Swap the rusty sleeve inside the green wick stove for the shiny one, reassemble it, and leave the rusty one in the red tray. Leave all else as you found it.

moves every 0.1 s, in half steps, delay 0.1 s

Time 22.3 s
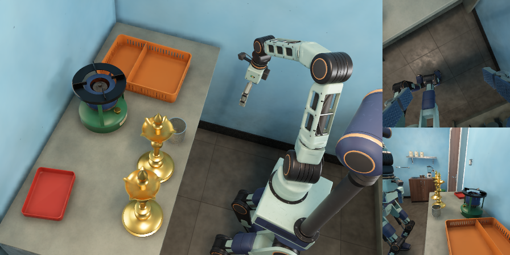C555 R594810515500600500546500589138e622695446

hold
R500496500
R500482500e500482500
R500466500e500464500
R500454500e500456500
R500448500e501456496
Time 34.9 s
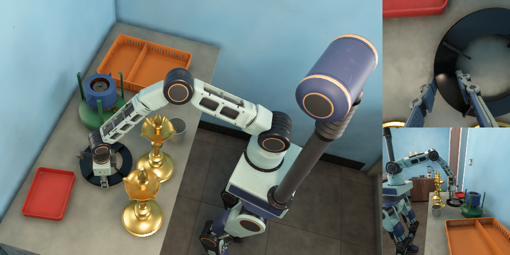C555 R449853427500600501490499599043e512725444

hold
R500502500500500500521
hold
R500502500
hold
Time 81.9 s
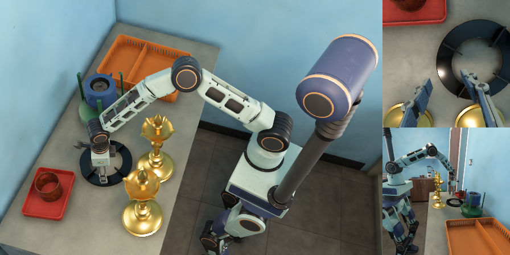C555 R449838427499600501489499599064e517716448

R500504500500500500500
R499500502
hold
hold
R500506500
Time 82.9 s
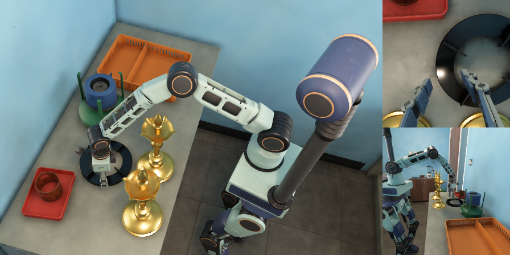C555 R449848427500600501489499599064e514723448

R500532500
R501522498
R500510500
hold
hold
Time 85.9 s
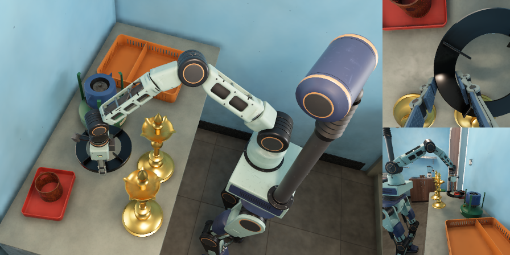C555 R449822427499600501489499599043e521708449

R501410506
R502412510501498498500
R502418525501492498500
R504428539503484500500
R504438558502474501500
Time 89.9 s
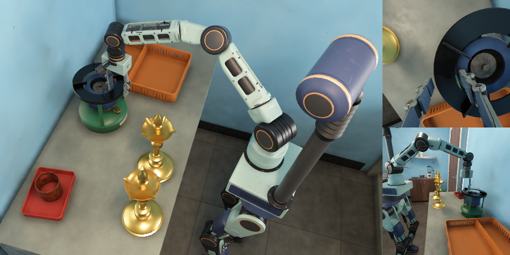C555 R456800502499600500409499540063e541711484

hold
hold
hold
hold
R500492500
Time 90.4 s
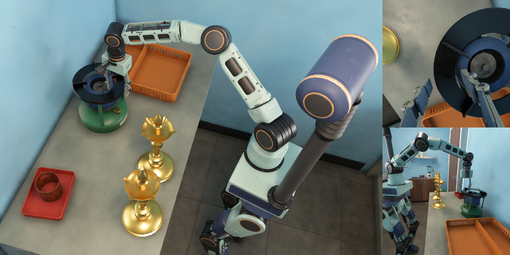C555 R456800502498600500409498541064e541711484

R500480500
R501460498
R505444497500500500519
R522434489
R539432481500500500540
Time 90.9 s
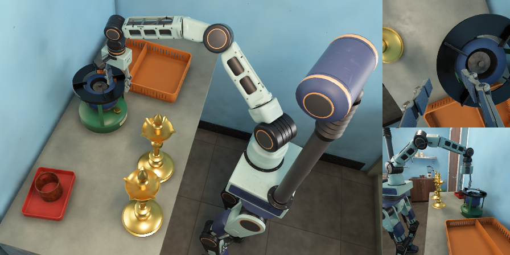C555 R458789501498600501409498541074e544705482

R557436472500498500538
R564446467500498500540e567438488
R560456469499500502531
R550464474497500500524
R535474483498500499500
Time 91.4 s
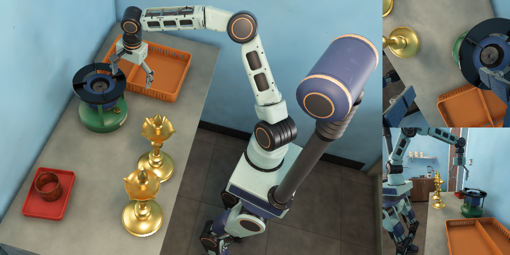C555 R472776494496600501408496540135e558691479

R520486488
hold
R503500500
hold
hold
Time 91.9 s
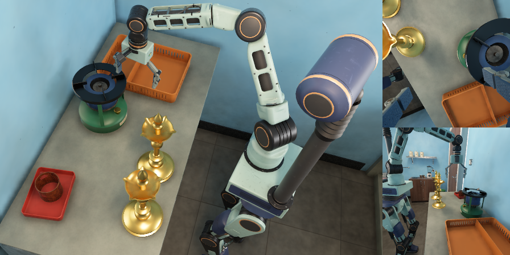C555 R476773492497600500408497540138e563686476

hold
hold
hold
hold
hold
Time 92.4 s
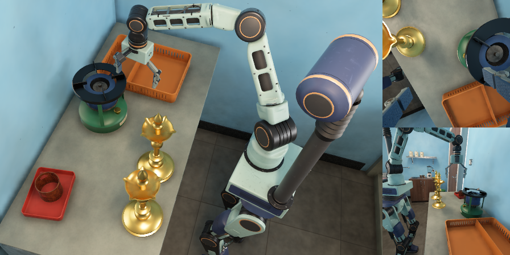C555 R476773492497600500408497540138e563687477

hold
hold
hold
hold
hold
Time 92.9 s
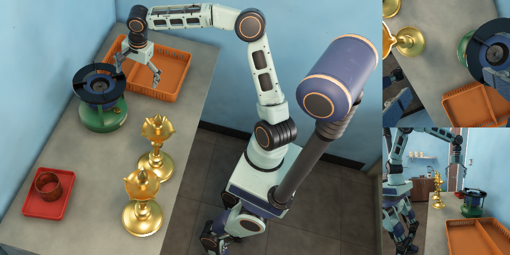C555 R476773492497600500408497540138e563687477

hold
hold
hold
hold
hold
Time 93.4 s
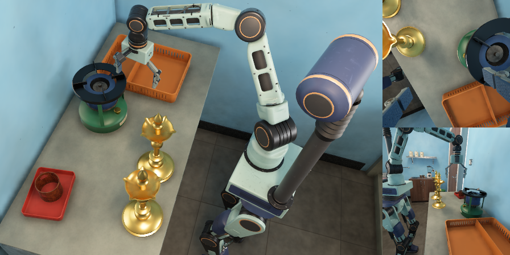C555 R476773492497600500408497540138e563687477

done
